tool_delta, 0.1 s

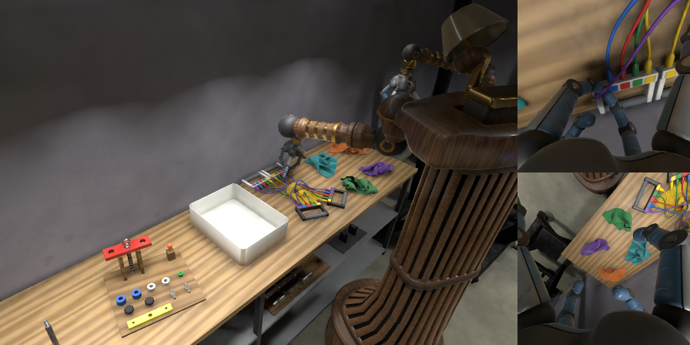R 750 666 1703, 0 100 0, -70 0 72, 163, tips 0 -148 155, 80 0 179, 0 35 132, -80 0 179. L 234 1118 1814, -18 98 1, -23 -3 -97, 163, tips 0 148 155, 15 -1 178, 0 -34 132, -12 0 176. Base. Camera 1170, 3 54 84, 100 -5 0

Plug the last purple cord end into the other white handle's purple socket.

R500500500500500500499t500500500i500500500m500500500r500500500 L496499506500498498501t500500500i486500492m500501500r514500492 B500500500
